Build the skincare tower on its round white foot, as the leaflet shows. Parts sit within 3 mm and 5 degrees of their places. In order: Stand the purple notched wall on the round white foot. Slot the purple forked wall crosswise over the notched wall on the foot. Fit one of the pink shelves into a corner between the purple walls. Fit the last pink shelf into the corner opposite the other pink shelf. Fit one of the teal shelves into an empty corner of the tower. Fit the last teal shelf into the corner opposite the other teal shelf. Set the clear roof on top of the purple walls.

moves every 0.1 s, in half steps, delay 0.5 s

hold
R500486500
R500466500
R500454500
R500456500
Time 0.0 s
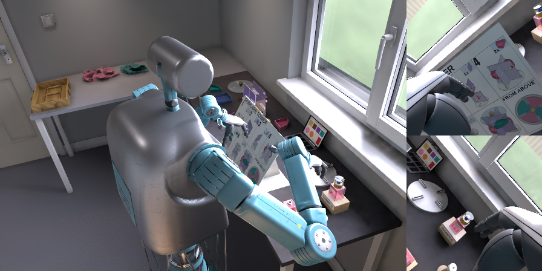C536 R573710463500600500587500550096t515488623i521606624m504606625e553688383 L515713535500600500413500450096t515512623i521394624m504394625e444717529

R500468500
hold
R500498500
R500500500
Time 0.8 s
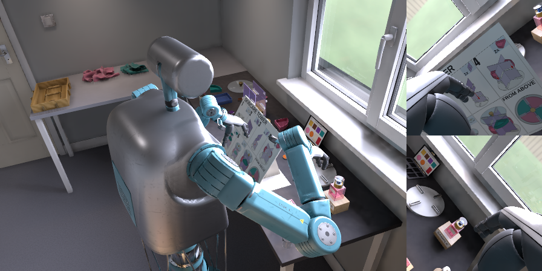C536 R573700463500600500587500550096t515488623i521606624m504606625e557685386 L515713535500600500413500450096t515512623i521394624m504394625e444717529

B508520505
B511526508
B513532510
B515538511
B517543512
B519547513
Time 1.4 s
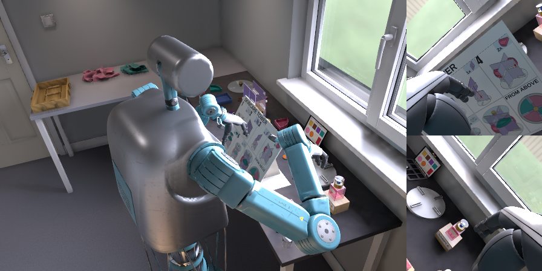C536 R573700467500600500586500550096t515488623i521606624m504606625e557685390 L514713538500600500414500450096t515512623i521394624m504394625e443717532

B521552515
B522556516
B523559517
B525561518
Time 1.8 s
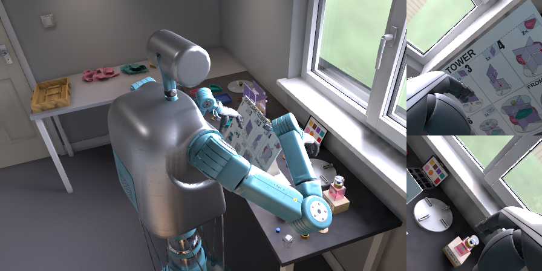C536 R570700488500600500585500553096t515488623i521606624m504606625e556685414 L509713557500600500415500447096t515512623i521394624m504394625e437717552

B526563518
B526565518
B526566519
B526566519
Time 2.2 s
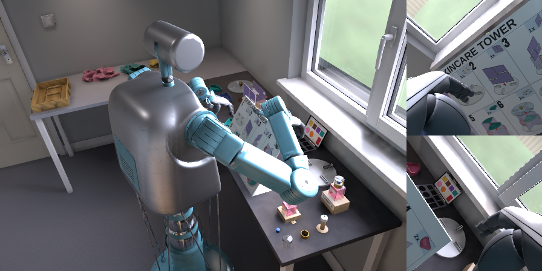C536 R565700514500600500583500556096t515488623i521606624m504606625e555685436 L501713581500600500418500443096t515512623i521394624m504394625e431717570

B525565519
B525564518
B525562518
B524559517
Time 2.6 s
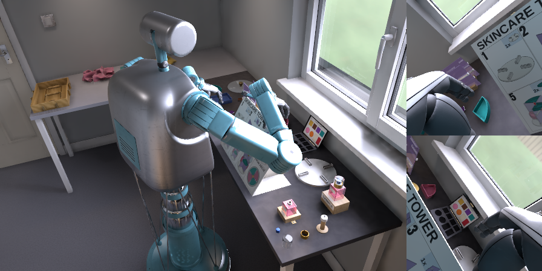C536 R557700550500600500579500561096t515488623i521606624m504606625e551685472 L489714614500600500421500439096t515512623i521394624m504394625e420717598

B522556516
B521553515
B519548514
B517543513
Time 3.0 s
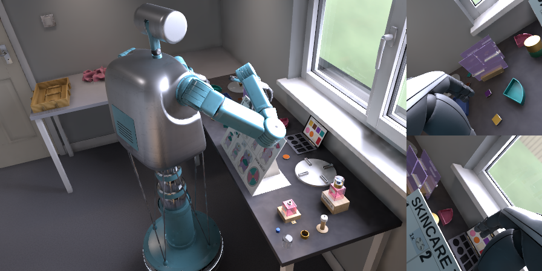C536 R546700587500600500576500566096t515488623i521606624m504606625e544685508 L475713646500600500425500434096t515512623i521394624m504394625e406717627

B516539511
B514533510
B511527508
B508521506
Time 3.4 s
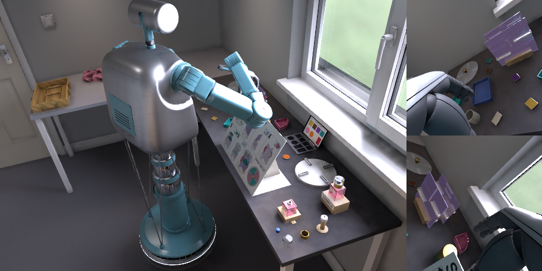C536 R534700618500600500572500569096t515488623i521606624m504606625e537685540 L461713674500600500428500431096t515512623i521394624m504394625e393717651

B506515504
B504508502
hold
hold
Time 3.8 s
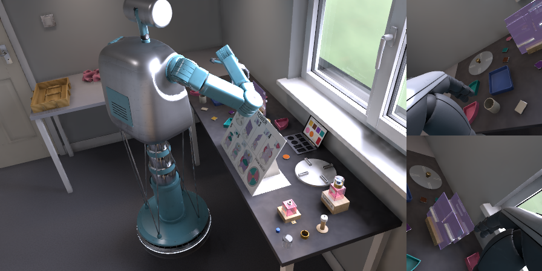C536 R526700640500600500570500572096t515488623i521606624m504606625e531685561 L450714693500600500431500428096t515512623i521394624m504394625e384717668

hold
hold
hold
hold
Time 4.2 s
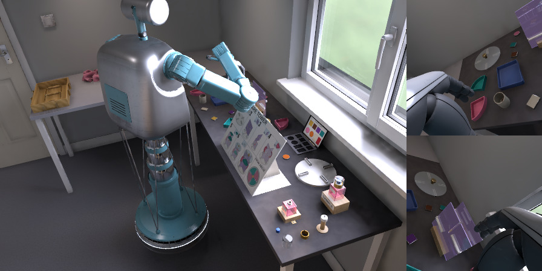C536 R522700649500600500569500573096t515488623i521606624m504606625e529685570 L445714701500600500432500427096t515512623i521394624m504394625e379717674

hold
R509510513500506500500t500504501i500496501m500496500 L495494521500504500500t500496501i500504501m500504500
R519522529500512500500t500510501i500490501m500490500 L490488545500508500500t500490501i500510501m500510500
R531534548500518500500t500511501i500488501m500488500 L483482570500514500500t500489501i500512501m500512500
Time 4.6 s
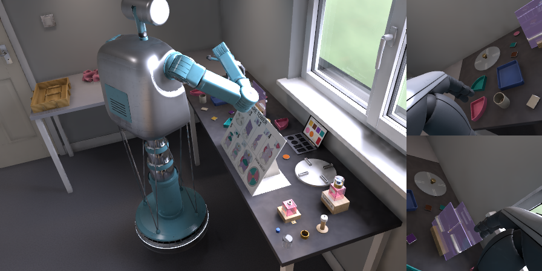C536 R522700648500600500569500573096t515488623i521606624m504606625e529685570 L446713700500600500431500427096t515512623i521394624m504394625e380717674

R540542558500524500500t500512500i500488500m500488500 L479478588500518500500t500488500i500512500m500512500
R546548567500526500500t500512500i500489500m500488500 L475474602500520500500t500488500i500511500m500512500
R548552572501528499500t500512500i500489500m500488500 L476472607500520500500t500488500i500511500m500512500
R551554573501530499500t500513500i500489500m500488500 L475472608500520500500t500487500i500512500m500512500e469454578
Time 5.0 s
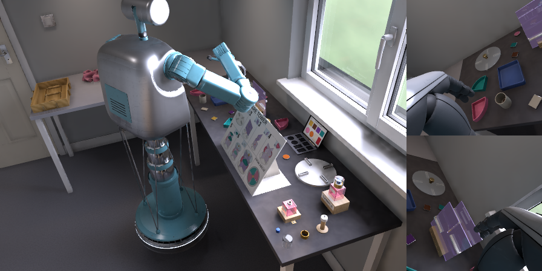C536 R523701650500600500571500571096t515490624i521603625m504604625e529685570 L445713703500600500430500428096t515510624i521397625m504396625e379717675

R550554571501530499500t500512500i500489500m500488500 L475472608501520499500t500488500i500511500m500512500e466448575
R546550567501528499500t500511500i500488500m500488500 L474470607501520499500t500489500i500512500m500512500
R540542561501524499500t500510500i500488500m500488500 L475472605500520500500t500490500i500505500m500510500
R532534546501518499500t500509500i500494500m500495500 L478474600500520500500t500497500i500506500m500505500
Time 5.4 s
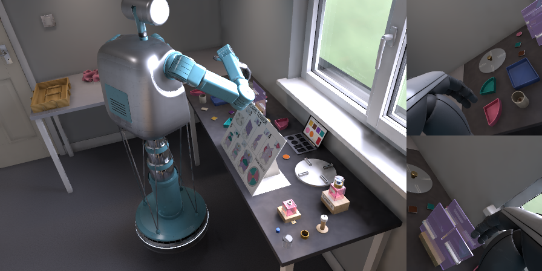C536 R532710663499600499582501557068t515505624i521588626m504589625e526689580 L440708722500600500421500438068t515495624i521412626m504411625e377713686

R522524532501512499500t500504500i500494500m500495500 L478476591501518499500t500497500m500503500
R512512516t500503500i500497500m500496500 L482482569501512499500t500501500i500502500m500501500
R504502504501502499500t500502499i500497499m500498499 L487488548501508501500t500492498i500506498m500504499
Rt501514496i500490497m500495498 L495494524t500498500i500501500m500501500
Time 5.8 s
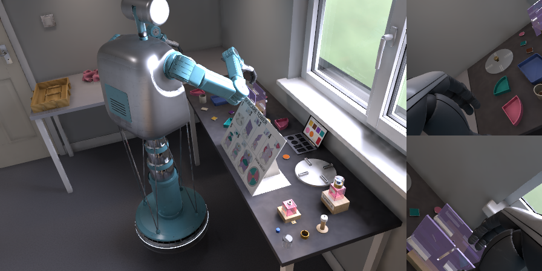C536 R542721677499600499592501539040t515519624i521574626m504574625e521690594 L435701745500600500413500451040t515481624i521426626m504426625e372702702

Rt500501500i500499500m500499500 Lt500494499i500505499m500502499
R500500500t501509498i500494499m500496499 L500500500501500499500t501488498i500508499m500504499
Rt501513496i499492498m500495499 Lt500501500i500498500m500499500
R500502500t500498501i500502501m500499501
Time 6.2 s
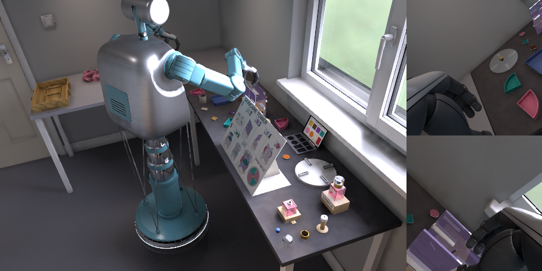C536 R546726683500600500595500532027t515525624i521567626m504567625e518689603 L431697763500600499408500462033t515478624i521430626m504430625e372692712

R499512499500502500500t499495502i500503501m500501501
R496524496500504500500t499490503i501507502
R494530497
R497530500
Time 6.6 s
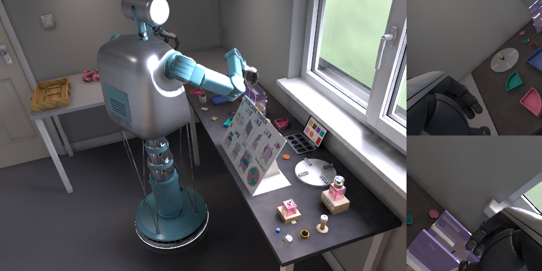C536 R546726683500600500595500532015t516533623i521561624m504564624e518689602 L431696765500600500407500463018t516469623i521437624m504434624e373690713

R500528500
R500524500e500502497
R499516499
hold
